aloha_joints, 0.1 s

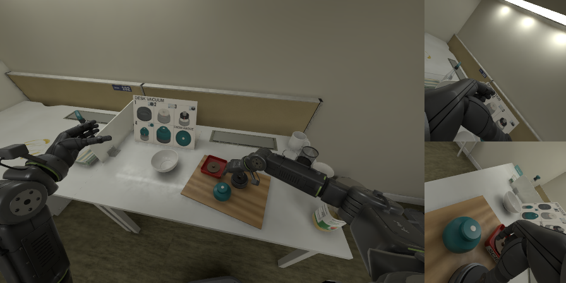R joints 42 44 -63 93 67 -47 -33, 524 -152 105, 16 -9 -98, 38 92 -3, 51, tips 13 -4 105, 13 82 106, 5 37 62, -8 34 54, -18 33 48. L joints 7 19 22 144 38 -70 86, 477 253 459, 67 -73 -11, -73 -68 4, 81, tips 13 10 103, 18 -89 104, 3 -89 105, -11 -90 102, -24 -88 86. Torso joints 794. Base. Camera 135 -9 718, 72 -8 -69, -11 -99 0
[0.118, 0.325, 0.380, 2.510, 0.666, -1.220, 1.505, 1.00, 0.013, 0.010, 0.103, 0.018, -0.089, 0.104, 0.003, -0.089, 0.105, -0.011, -0.090, 0.102, -0.024, -0.088, 0.086, 0.741, 0.771, -1.099, 1.616, 1.162, -0.815, -0.576, 0.63, 0.013, -0.004, 0.105, 0.013, 0.082, 0.106, 0.005, 0.037, 0.062, -0.008, 0.034, 0.054, -0.018, 0.033, 0.048, 0.794, 0.000, 0.000, 0.000]

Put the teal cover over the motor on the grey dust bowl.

[0.118, 0.325, 0.381, 2.511, 0.666, -1.220, 1.505, 1.00, 0.013, 0.010, 0.103, 0.018, -0.089, 0.104, 0.003, -0.089, 0.105, -0.011, -0.090, 0.102, -0.024, -0.088, 0.086, 0.759, 0.693, -1.115, 1.573, 1.313, -0.897, -0.659, 0.75, 0.013, -0.010, 0.104, 0.013, 0.089, 0.104, 0.005, 0.037, 0.062, -0.008, 0.034, 0.055, -0.018, 0.033, 0.048, 0.794, 0.000, 0.000, 0.000]
